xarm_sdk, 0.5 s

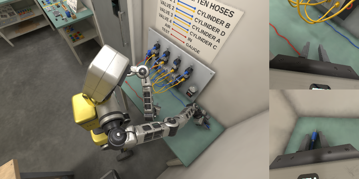R 671 -306 15, 44 -65 -62, -83 -56 0, 32. L 378 -10 69, 53 58 -62, 74 -67 0, 31. Base. Camera 110 -379 986, 16 51 -84, 93 -37 -5
right.set_servo_cartesian([671.3, -306.0, 15.4, 179.7, -51.7, -55.5])
right.set_gripper_position(251)
left.set_servo_cartesian([378.0, -9.9, 69.3, 179.8, -51.9, 48.0])
left.set_gripper_position(236)
base.move(0.0, 0.0, 0.0)

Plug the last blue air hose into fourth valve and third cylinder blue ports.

right.set_servo_cartesian([668.8, -307.5, 21.6, 179.6, -51.7, -55.8])
right.set_gripper_position(3)
left.set_servo_cartesian([378.1, -9.9, 69.2, 179.9, -51.9, 48.0])
base.move(0.2, 0.0, 0.0)
